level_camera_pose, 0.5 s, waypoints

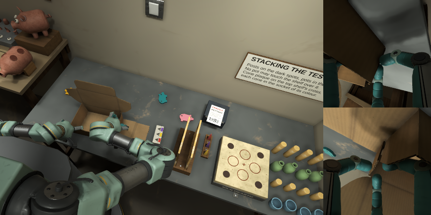R -166 965 519, 16 80 58, -97 0 25, 22, tips 0 -19 132, 16 9 132, -17 9 132. L -402 1000 501, 4 86 52, -32 50 -80, 16, tips 0 14 130, 20 -11 132, -11 -4 131. Base. Camera 1034, 5 84 55, 100 -6 0
R459741380516580558403500525022t500500500i500500500m500500500 L400750375504586552468550420016t500500500i500500500m500500500 B500500500

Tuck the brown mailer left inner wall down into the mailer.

R441736384506592539400503507018t500501500i499500501m501500501 L399750375504586552468550420001t500498498i491505495m508502495
